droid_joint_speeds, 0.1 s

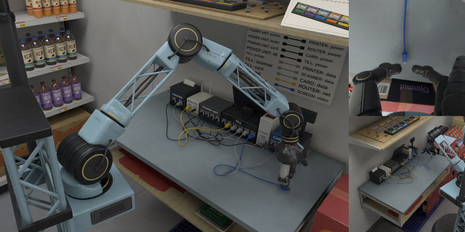R joints -11 49 -45 92 36 46 -67, 765 -273 46, 7 -16 -98, 92 39 0, 23, tips 0 -24 158, 30 122 159, 0 22 160, -30 125 157. Torso joints 456. Base. Camera -126 -818 851, 47 73 -49, 85 -53 2

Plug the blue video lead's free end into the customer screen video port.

[-0.08, -0.04, 0.01, 0.15, 0.01, -0.10, 0.02, 0.85, 0.000, 0.000, 0.000, 0.000, 0.000, 0.000, 0.000, 0.000, 0.000, 0.000, 0.000, 0.000, 0.000, 0.000, 0.000, 0.00]
